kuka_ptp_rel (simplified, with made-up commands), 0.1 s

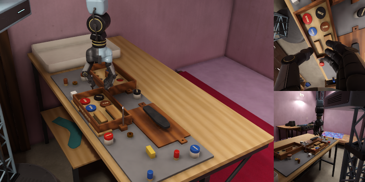R joints -25 51 -3 128 24 4 -19, 487 173 195, -2 -3 -100, 95 32 -3, 36, tips 0 -31 176, 30 29 178, 0 28 178, -30 29 178. Torso joints 789. Camera 889 -1025 891, -16 85 -51, 98 20 2

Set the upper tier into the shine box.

PTP_REL {A1 -0.21, A2 -0.05, A3 0.58, A4 0.19, A5 -3.29, A6 -0.57, A7 -3.19}
GRIP(36.2)
